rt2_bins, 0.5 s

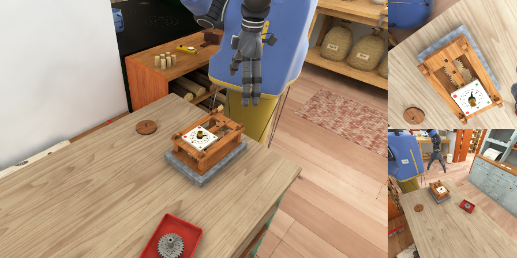R 510 96 275, 0 0 -100, 78 63 0, 152, tips 0 -92 176, 15 90 178, -15 91 178. Base. Camera 1211 290 687, -67 -34 -65, -48 87 4

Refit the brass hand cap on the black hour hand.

1 128 128 128 128 128 128 0 128 128 128 128 128 128 128 128 128 128 128 128
